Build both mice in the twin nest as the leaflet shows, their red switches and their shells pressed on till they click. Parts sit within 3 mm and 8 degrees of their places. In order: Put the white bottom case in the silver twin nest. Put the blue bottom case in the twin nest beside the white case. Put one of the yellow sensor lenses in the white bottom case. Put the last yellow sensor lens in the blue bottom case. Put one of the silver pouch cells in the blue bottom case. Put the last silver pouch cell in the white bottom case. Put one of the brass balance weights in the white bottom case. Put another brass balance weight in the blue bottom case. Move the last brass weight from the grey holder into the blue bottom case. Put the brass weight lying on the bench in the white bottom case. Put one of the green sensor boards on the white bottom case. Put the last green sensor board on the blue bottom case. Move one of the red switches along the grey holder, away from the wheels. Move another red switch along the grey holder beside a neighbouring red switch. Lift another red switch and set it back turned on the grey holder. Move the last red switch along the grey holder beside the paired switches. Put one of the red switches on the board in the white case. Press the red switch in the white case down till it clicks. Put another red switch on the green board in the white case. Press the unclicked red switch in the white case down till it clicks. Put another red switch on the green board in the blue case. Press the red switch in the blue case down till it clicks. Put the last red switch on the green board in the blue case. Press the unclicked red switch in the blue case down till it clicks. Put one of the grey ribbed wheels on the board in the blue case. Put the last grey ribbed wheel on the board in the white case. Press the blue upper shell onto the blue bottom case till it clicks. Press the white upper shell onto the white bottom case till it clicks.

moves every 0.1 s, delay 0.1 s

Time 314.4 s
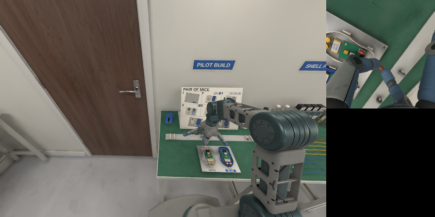C541 R565661359499600500526500597010t500486658i622500640m500514657r378500640e572560298

R546501477500486499500
R539503480499488499500
R531506485499491500500
R519510491500494500500
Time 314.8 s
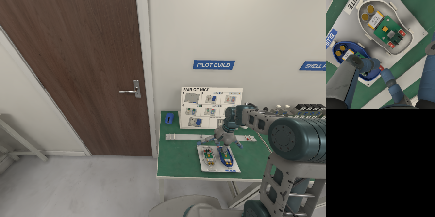C541 R583662350500600500506500600010t500486658i622500640m500514657r378500640e578559289

R510513495
R503509498500499499500
R501503500
hold
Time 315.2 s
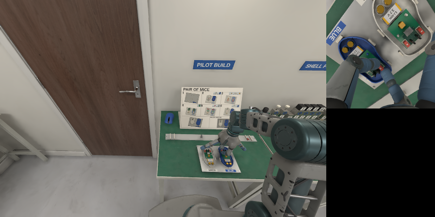C541 R587666348500600500502500600010t500486658i622500640m500514657r378500640e580559289

hold
hold
hold
Re501503498
hold
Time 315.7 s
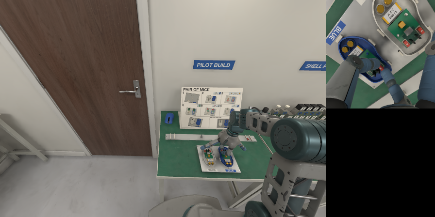C541 R587666348500600500502500600010t500486658i622500640m500514657r378500640e580559289

hold
hold
R500501500500499500500
hold
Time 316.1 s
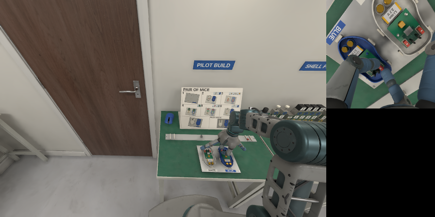C541 R587666348500600500502500600010t500486658i622500640m500514657r378500640e580560289

R500501500
R500501500
R500501500
R500502500
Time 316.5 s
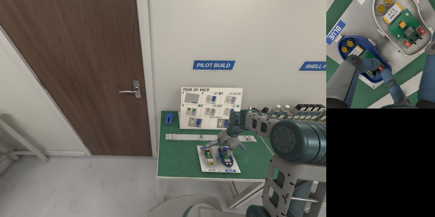C541 R587667348500600500501500600010t500486658i622500640m500514657r378500640e580560289

hold
R500501500
hold
hold
Ri499500501m500499500r501500501
